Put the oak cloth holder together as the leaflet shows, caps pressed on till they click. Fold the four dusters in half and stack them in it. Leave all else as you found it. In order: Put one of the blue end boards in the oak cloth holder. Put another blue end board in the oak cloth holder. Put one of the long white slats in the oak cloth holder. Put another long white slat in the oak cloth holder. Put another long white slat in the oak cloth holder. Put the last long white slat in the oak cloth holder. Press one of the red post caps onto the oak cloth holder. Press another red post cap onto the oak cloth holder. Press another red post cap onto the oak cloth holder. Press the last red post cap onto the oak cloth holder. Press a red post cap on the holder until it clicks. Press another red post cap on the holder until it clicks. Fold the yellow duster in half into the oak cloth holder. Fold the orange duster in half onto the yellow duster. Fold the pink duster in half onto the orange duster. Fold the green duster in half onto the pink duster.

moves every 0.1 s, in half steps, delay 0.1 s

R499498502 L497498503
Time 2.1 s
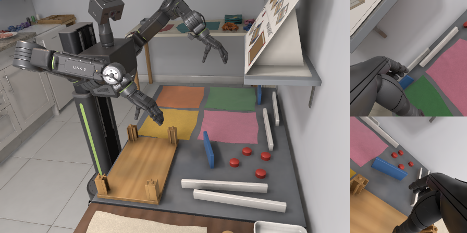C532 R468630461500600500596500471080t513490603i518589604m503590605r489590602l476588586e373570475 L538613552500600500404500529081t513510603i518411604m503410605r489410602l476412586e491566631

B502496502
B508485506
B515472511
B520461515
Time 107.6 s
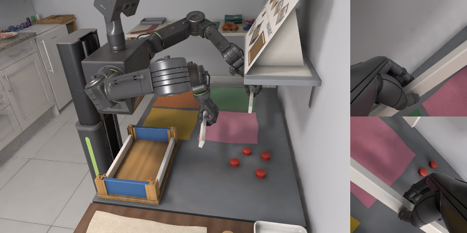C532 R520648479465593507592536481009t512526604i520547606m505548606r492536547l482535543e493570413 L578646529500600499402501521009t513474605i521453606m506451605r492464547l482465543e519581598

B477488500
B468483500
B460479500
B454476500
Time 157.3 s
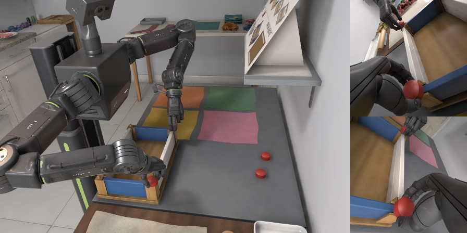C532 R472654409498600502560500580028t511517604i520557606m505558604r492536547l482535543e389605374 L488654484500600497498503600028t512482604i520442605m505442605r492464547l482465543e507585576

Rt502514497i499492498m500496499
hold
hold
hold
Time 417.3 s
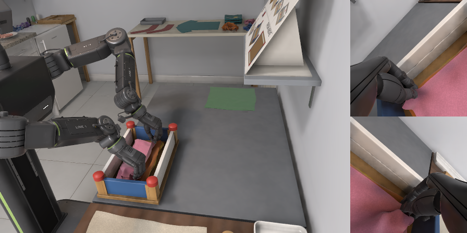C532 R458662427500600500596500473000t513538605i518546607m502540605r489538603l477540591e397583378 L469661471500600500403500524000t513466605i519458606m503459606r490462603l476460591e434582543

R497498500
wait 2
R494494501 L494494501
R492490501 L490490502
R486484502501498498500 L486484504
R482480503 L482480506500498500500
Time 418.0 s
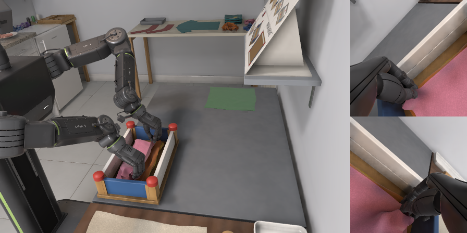C532 R458661427500600500596500473000t513538605i518546607m502540605r489538603l477540591e396583377 L468660471500600500403500524000t513466605i519458606m503459606r490462603l476460591e433581544

R482478503 L479478504
R482476503498498499500 L479478504502498501500
R481478505e491480495 L479478504
R479476504500496500500e491480498 L481478505
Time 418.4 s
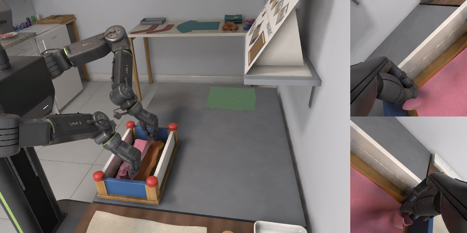C532 R455658428500600501596500474000t513538605i518546607m502540605r489538603l477540591e394581376 L466657471500600500403500524000t513466605i519458606m503459606r490462603l476460591e432579545

R479476504 L479478504500498500500
R479476504 L479478504
R479476504500498500500 L478478505
R481476505 L478476505
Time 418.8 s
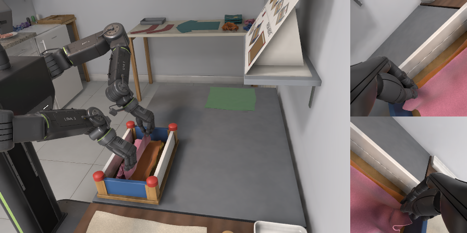C532 R451653429501600501597499476000t513538605i518546607m502540605r489538603l477540591e392577375 L462653472500600500403500522000t513466605i519458606m503459606r490462603l476460591e431577546

R481476505 L478476505
R481474505499498502500 L479476504500498500500e493480502
R479474504499496502500 L481474505
R479474504 L481474505
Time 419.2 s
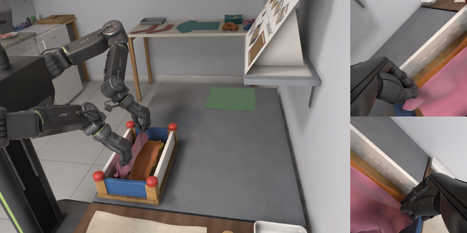C532 R448649429501600500597499477000t513538605i518546607m502540605r489538603l477540591e391575374 L458649473500600500402500522000t513466605i519458606m503459606r490462603l476460591e430574548

R479474504 L478474505
R481474505500498500500 L478474505
R481474505 L478474505500498500500
R481474505500498500500 L481474505
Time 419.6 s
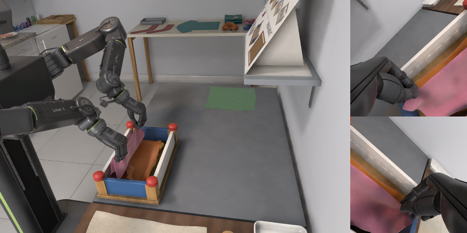C532 R445644430500600500598500478000t513538605i518546607m502540605r489538603l477540591e388572372 L455644474500600500402500521000t513466605i519458606m503459606r490462603l476460591e429571549

R482474503500498500500 L482476503
R483474505 L483476505
R488474503e490482500 L486476504
R489476504e492482501 L489476504
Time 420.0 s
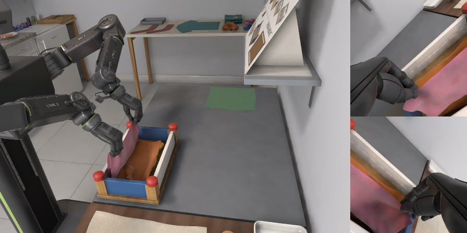C532 R442640431501600500598499479000t513538605i518546607m502540605r489538603l477540591e386570371 L452640475500600500402500520000t513466605i519458606m503459606r490462603l476460591e427569551

R490478502e492486501 L490480502
R493482502e494490501 L490482502
R494486501 L493486502502500501500
R496490502 L496490502
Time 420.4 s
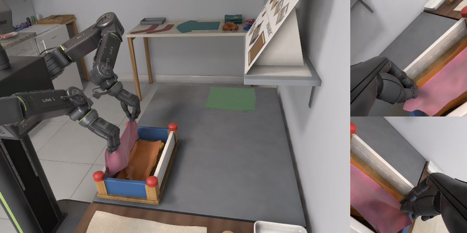C532 R440636431501600500598499479000t513538605i518546607m502540605r489538603l477540591e384567372 L450636475500600500402500521000t513466605i519458606m503459606r490462603l476460591e426567552

hold
hold
L497498500
hold
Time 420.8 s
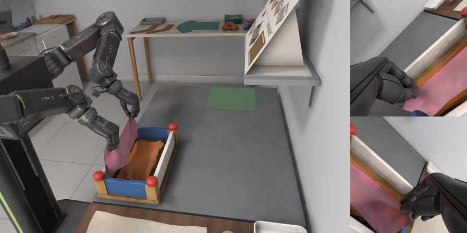C532 R440635431501600500598499479000t513538605i518546607m502540605r489538603l477540591e384567372 L450635475499600501402499520000t513466605i519458606m503459606r490462603l476460591e425566552

hold
hold
hold
hold
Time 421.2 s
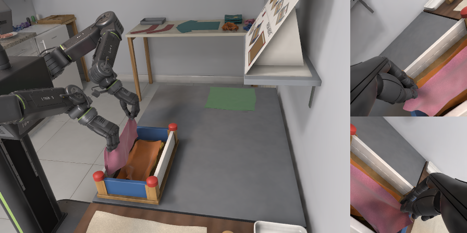C532 R440635431501600500598499479000t513538605i518546607m502540605r489538603l477540591e384567372 L450635475499600501402499520000t513466605i519458606m503459606r490462603l476460591e425566552

hold
hold
hold
hold
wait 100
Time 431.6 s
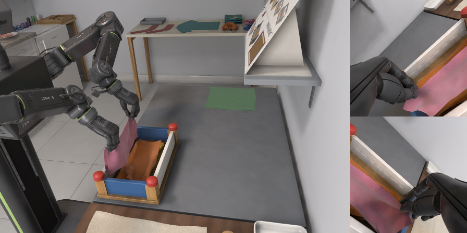C532 R440635431501600500598499479000t513538605i518546607m502540605r489538603l477540591e384567372 L450635475499600501402499520000t513466605i519458606m503459606r490462603l476460591e425566552

hold
hold
hold
hold
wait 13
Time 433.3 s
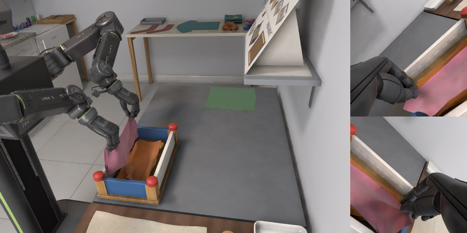C532 R440635431501600500598499479000t513538605i518546607m502540605r489538603l477540591e384567372 L450635475499600501402499520000t513466605i519458606m503459606r490462603l476460591e425566552

hold
hold
hold
hold
hold
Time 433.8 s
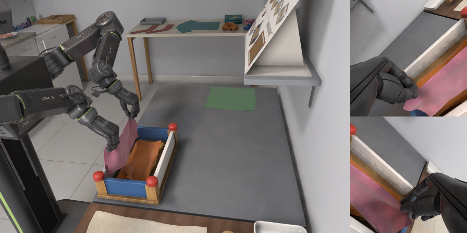C532 R440635431501600500598499479000t513538605i518546607m502540605r489538603l477540591e384567372 L450635475499600501402499520000t513466605i519458606m503459606r490462603l476460591e425566552

hold
hold
hold
hold
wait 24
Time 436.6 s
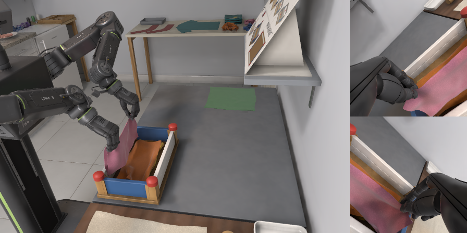C532 R440635431501600500598499479000t513538605i518546607m502540605r489538603l477540591e384567372 L450635475499600501402499520000t513466605i519458606m503459606r490462603l476460591e425566552

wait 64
R498498499
R501498498500498500500
R504498498 L500500500
R510498498500496500500 L502500501498500499500
